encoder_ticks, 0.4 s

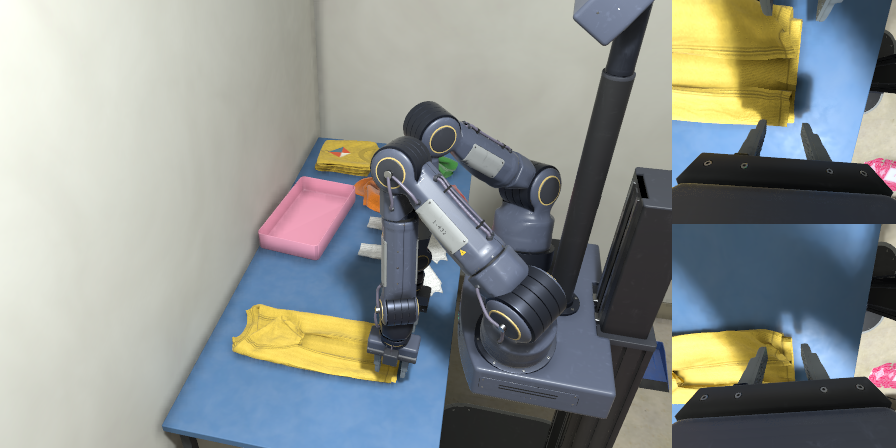R joints -45 66 -17 122 2 -1 124, 316 -6 53, 7 7 -99, -100 0 -7, 47. L joints -33 64 -34 132 -52 -18 -23, 315 138 51, 7 -9 -99, -100 0 -7, 49. Torso joints 592. Base. Camera 163 1032 1159, 23 -76 -60, -96 -27 -3
1532,2803,1858,3435,2074,2038,3464,47,1668,2781,1666,3549,1453,1838,1789,49,592,0,0,2048

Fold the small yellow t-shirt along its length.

1534,2805,1858,3434,2073,2037,3464,47,1691,2770,1690,3549,1501,1857,1729,49,591,0,0,2048
